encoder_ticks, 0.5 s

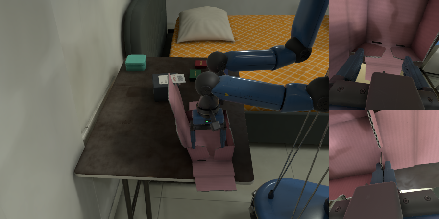R joints -7 2 95 0 -98 18, 444 -167 51, 0 0 -100, -18 -98 0, 6. L joints -23 22 75 0 -98 -78, 524 31 84, -3 1 -100, -98 18 3, 84. Torso joints 716. Camera 763 884 828, -10 -82 -57, -99 15 -4
1964,2071,3134,2051,936,2251,6,1792,2296,2899,2046,928,1164,84,716

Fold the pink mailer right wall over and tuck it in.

1963,2073,3127,2047,945,2254,0,1784,2257,2920,2042,963,1167,76,715
